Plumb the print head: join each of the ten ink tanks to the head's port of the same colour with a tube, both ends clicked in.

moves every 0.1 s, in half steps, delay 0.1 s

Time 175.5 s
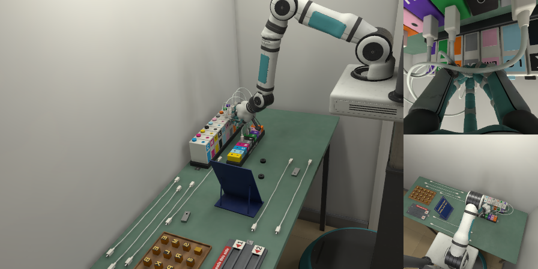C530 R519721661450564558421438501007t500490647i512496648m507509648r491510649l487496647e573581614

Rt500507499i491503501m493492498r507492499l506502499
Rt500508499i490503500r508492498l508503501
Rt500510498i489504497l509503500
Ri488504495r507492496l511504498
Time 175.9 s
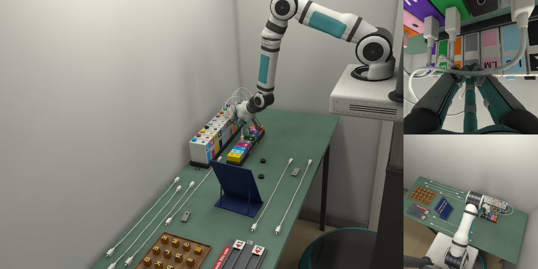C530 R519721661450564558421438501003t500491650i511496652m506507651r494507651l489496651e573581614

Rl511504496
Rt500513494i485505493m491489494r508489494l514505493
Rt500518491i477508488m486482489r513482489l522507488
Rt500522488i471510483m482477484r517477484l528509483
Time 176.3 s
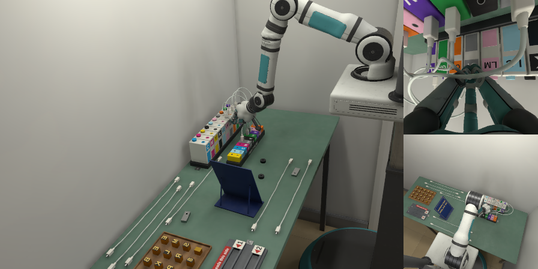C530 R519721661450564558421438501002t500492651i511497652m506507652r495507651l490497652e573581614

R506494508i471509483
R512488519t500521488
R518486527m483478484
R521486528
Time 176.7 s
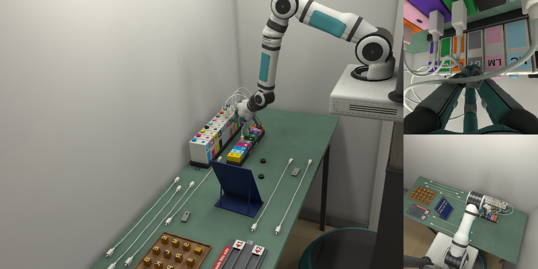C530 R520719664450564558421438501000t500493650i509497652m506506651r495506651l490497652e574580615

R521484528
R520484526
R517488521t500518489i475508485m485480486r515480486l524508485
Rt500504495i489504492m493492492r506492493l511503491
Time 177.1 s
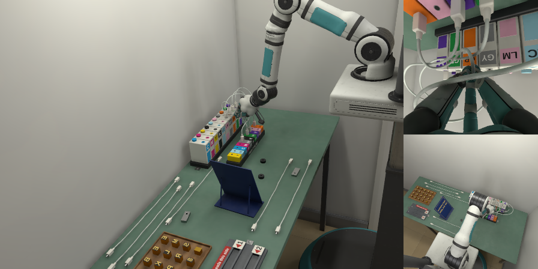C530 R524716670450564558421438501000t500493650i509497652m506507651r495506651l490497652e578577619

Rt500491497i505498495m503506496r496506496l494498495
Rt500486497i511497495m507512496r491512496l489497495
Rt500485498m507513495r490514496
R503498501t500491499m507511497r492511497
